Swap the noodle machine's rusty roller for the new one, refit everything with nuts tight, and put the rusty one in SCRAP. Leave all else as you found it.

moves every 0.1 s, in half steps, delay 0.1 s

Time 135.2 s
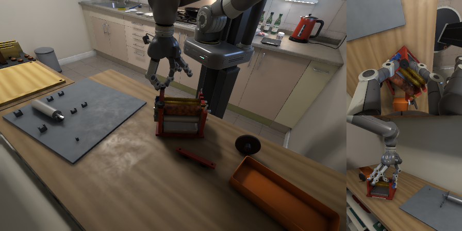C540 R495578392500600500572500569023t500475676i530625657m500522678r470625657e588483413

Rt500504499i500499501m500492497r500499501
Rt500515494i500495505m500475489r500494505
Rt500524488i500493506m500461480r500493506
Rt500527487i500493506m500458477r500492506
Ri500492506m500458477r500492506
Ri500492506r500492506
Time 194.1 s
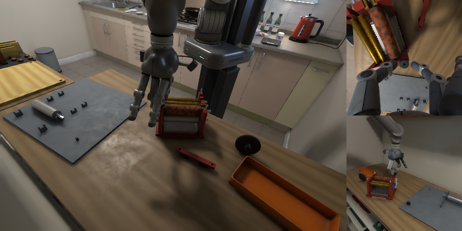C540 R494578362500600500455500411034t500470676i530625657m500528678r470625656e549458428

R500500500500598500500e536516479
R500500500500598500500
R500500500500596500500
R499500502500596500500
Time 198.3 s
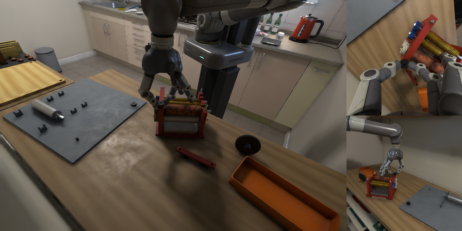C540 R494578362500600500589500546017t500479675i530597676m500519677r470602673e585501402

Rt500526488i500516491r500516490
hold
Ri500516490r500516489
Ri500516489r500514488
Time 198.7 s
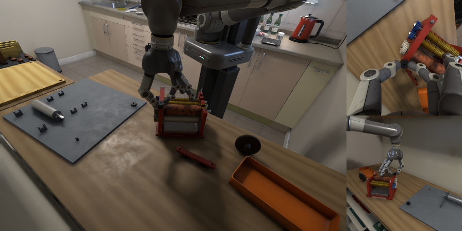C540 R494578362500600500589500546017t500479675i530606671m500519677r470611667e585501402

Ri500515488r500511491
Ri500512490
hold
Ri500506495
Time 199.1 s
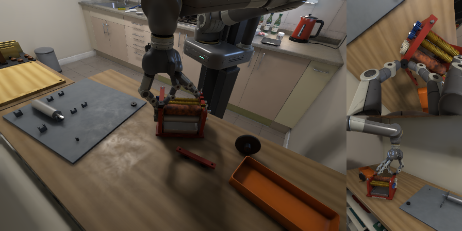C540 R494578362500600500589500546017t500479675i530622660m500519677r470626656e585501402

hold
hold
R500498500500484500500
R500498500501466498500
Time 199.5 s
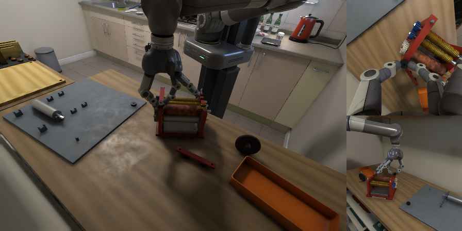C540 R494578362500600500589500546017t500479675i530627655m500519677r470626656e585501402

R500496500501444498500
R500498500500424500500
R502496501500410500500
R500496500500404500500
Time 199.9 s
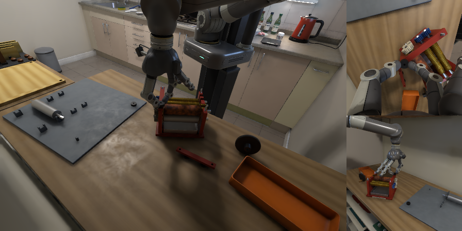C540 R494578362500600500562500578017t500479675i530627654m500519677r470626656e582493404

R500498500500402500500
R502498501500402500500
R500496500500402500500e470452526
R500496500500402500500
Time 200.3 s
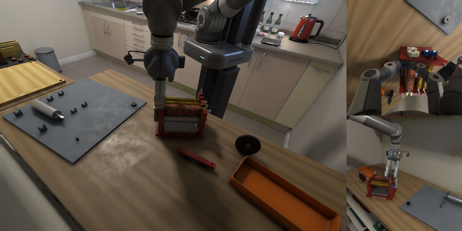C540 R494578362500600500491500600017t500479675i530627654m500519677r470626656e576480410

R500498500500402500500
R500498500498402499500
R500496500498402499500
R500496500500402500500e467470524
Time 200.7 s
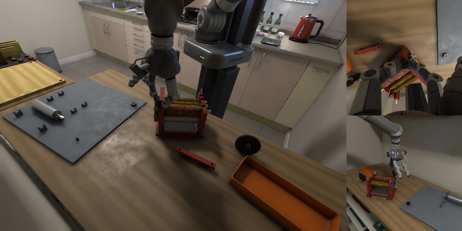C540 R494578362500600500424500565017t500479675i530627654m500519677r470626656e567470416

R500498500500402500500
R500498500500402500500
R500496500500402500500
R500498500500402500500
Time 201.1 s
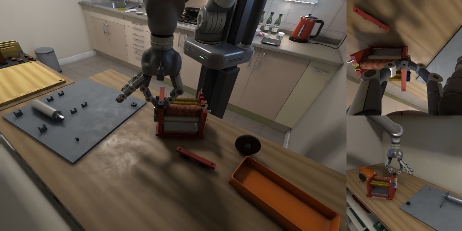C540 R494578362500600500400500494017t500479675i530627654m500519677r470626656e559464422

R500498500500404500500e471482520
R500498500498402499500
R500498500498402499500
R500498500500402500500
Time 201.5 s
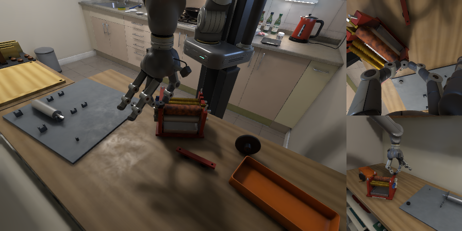C540 R494578362500600500432500426017t500479675i530627654m500519677r470626656e551459426

R500498500500402500500e476492513
R500498500500402500500
R500498500500402500500
R500498500500402500500
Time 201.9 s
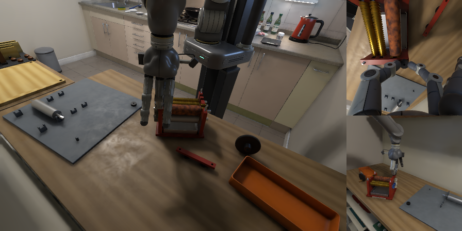C540 R494578362500600500502500400017t500479675i530627654m500519677r470626656e545457430

R500498500500402500500
R500498500500404500500e479496512
R500498500499410497500
R500498500499418497500
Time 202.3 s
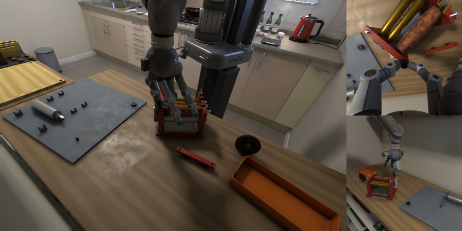C540 R494578362500600500571501429017t500479675i530627654m500519677r470626656e539456433

R500498500500438500500
R500498500500458500500
R500498500500480500500
hold
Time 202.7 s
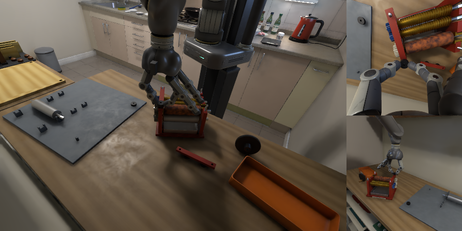C540 R494578362500600500596500472017t500479675i530627654m500519677r470626656e535455435

R500498500500500500500
hold
Rt500520492i500499501m500469485
Rt500507498i500499500m500489496
Rt500499500i500500499m500501500
R500498500t500498500i500501499m500502500
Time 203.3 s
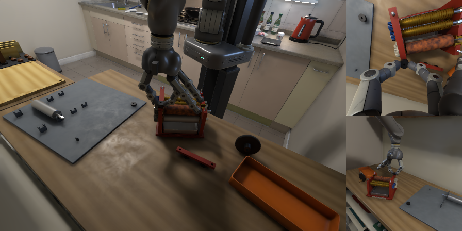C540 R494578362500600500597500474017t500479675i530626655m500520677r470626656e535455435

Rt500497500m500503500
Rt500496500i500501500m500503500
Rt500494500i500499502m500505500
Ri500498502r500499501
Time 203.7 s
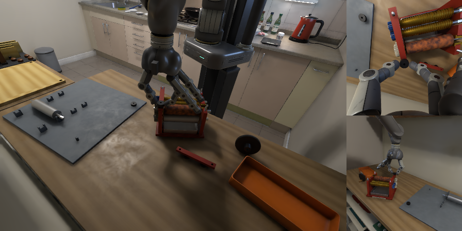C540 R494577362500600500597500474024t500475675i530628654m500523678r470626656e535455435

Ri500497502
Rm500502500
R502500501500502500500i500499501
R500500500500516500500
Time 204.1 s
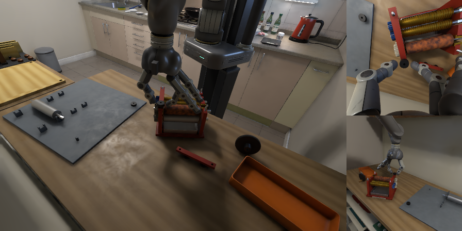C540 R494577362500600500597500474033t500471676i530624657m500527678r470625656e535455435

R500498500500532500500e514500493
R500498500500554500500
R502500501500574500500
R500500500500588500500
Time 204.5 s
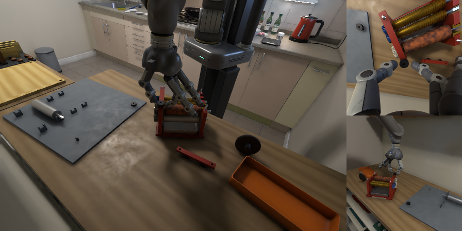C540 R494577362500600500587500451034t500470676i530625657m500528678r470625657e537455434

R499500502500594500500
R500500500500596500500e528506487
R500500500500598500500
R500500500500598500500
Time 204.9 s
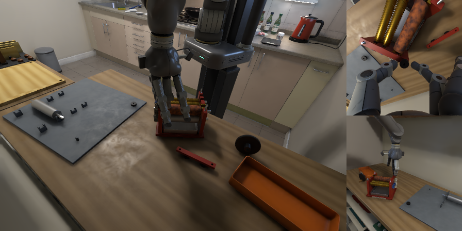C540 R494577362500600500533500406034t500470676i530625657m500528678r470625657e542456431

R499500502500598500500
R502500501500596500500e532510484
R502500501500596500500
R500500500500598500500
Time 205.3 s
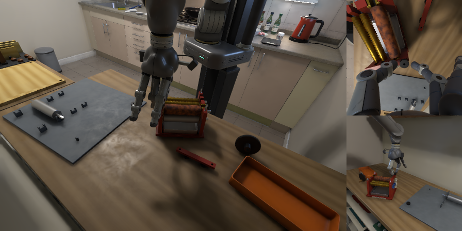C540 R494577362500600500459500409034t500470676i530625657m500528678r470625657e548458428

R497500501500598500500
R500498500500596500500e536518479
R503500499502596501500
R501500498502598501500
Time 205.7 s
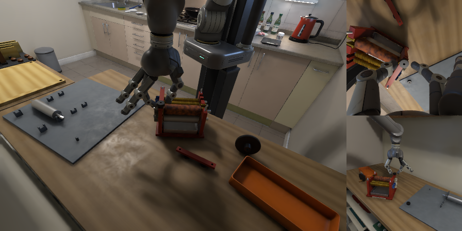C540 R494577362500600500407500463034t500470676i530625657m500528678r470625657e556461424

R497500501500598500500
R499500502500596500500
R501500503500596500500e540532475
R500500500500598500500
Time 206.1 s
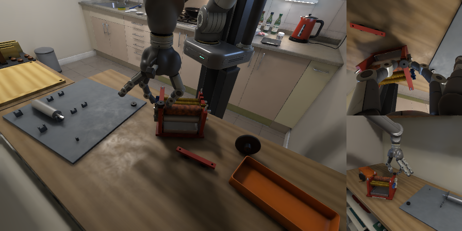C540 R494577362500600500407500537034t500470676i530625657m500528678r470625657e563466419

R500502500500598500500
R500500500500596500500
R500500500500596500500
R500500500502598501500e538554469
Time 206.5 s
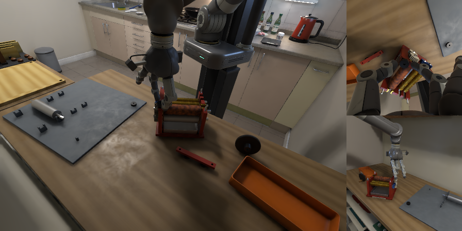C540 R495577362501600500459500591034t500470676i530625657m500528678r470625657e572475414

R500502500502598501500
R500502500500596500500
R499500502500596500500
R499500502500590500500
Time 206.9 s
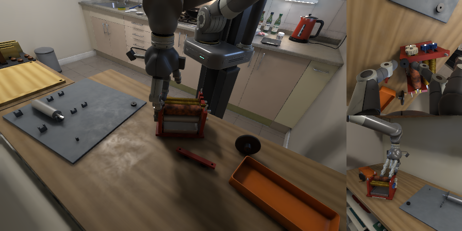C540 R495577362500600500534500594034t500470676i530625657m500528678r470625657e580487407

R500502500500580500500
R498502499500560500500
R498502499500540500500
R499500502500520500500
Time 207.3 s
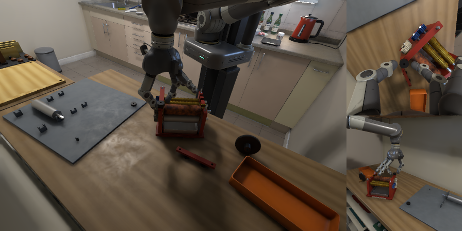C540 R495577362500600500582500558034t500470676i530625657m500528678r470625657e584497403

hold
hold
hold
hold
R500502500501500498500
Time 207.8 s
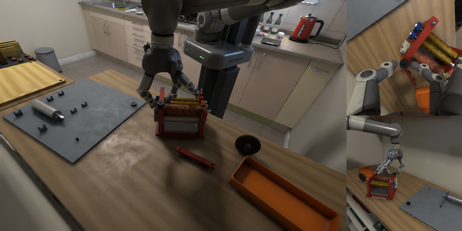C540 R494577362500600500586500550034t500470676i530625657m500528678r470625657e584499403

hold
hold
hold
Rt500503500m500497500
R499500502t500511500m500489500
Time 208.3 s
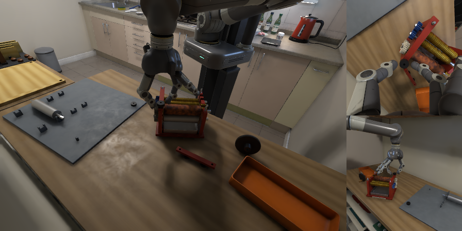C540 R495578362501600500586499550034t500470676i530625657m500528678r470625657e584499402

hold
Rt500503499m500496499r500499501
Rt500510496i500495504m500484493r500497503
Rt500521491i500493506m500468484r500493506
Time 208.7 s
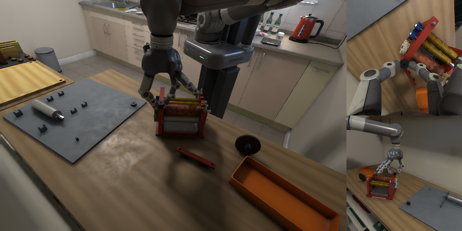C540 R494578362500600500586499550021t500477676i530625657m500521678r470625657e584499402

Rt500527487i500493506m500460478r500491508
Ri500492506m500462479r500492507
Rt500527488i500492506m500461479r500492506
Ri500492506r500492505
